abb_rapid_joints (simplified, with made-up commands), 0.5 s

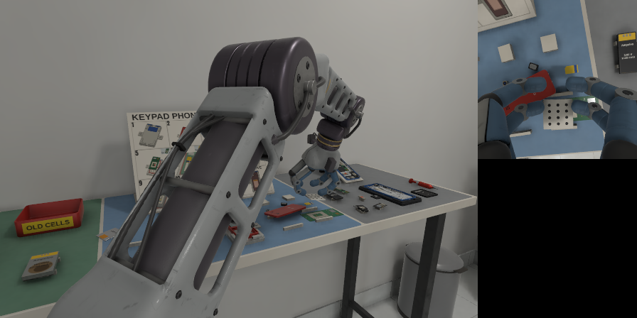R joints 11 40 62 21 69 37, 1045 -56 55, 23 30 -93, 60 -79 -10, 22, tips 18 -20 129, 18 18 128, -18 26 131, -18 -26 131. Torso joints 198. Base. Camera 279 -164 323, 90 37 -23, 38 -92 0
MoveAbsJ [11.0,40.1,62.1,21.1,68.7,36.7], v10, fine, tool0;
g_MoveTo 22.3;
Set_thumb [18.4,-20.3,129.5];
Set_index [18.4,18.0,128.4];
Set_middle [-18.4,26.3,131.3];
Set_ring [-18.4,-26.1,131.1];
Set_torso [198.3];
Set_base [0.0,0.0,0.0];

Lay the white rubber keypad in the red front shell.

MoveAbsJ [3.7,19.1,96.1,17.4,43.1,34.6], v300, fine, tool0;
g_MoveTo 22.2;
Set_thumb [18.4,-20.7,129.5];
Set_index [18.4,17.7,128.3];
Set_middle [-18.4,19.3,128.5];
Set_ring [-18.4,-19.2,128.3];
Set_base [0.0,-0.1,0.0];
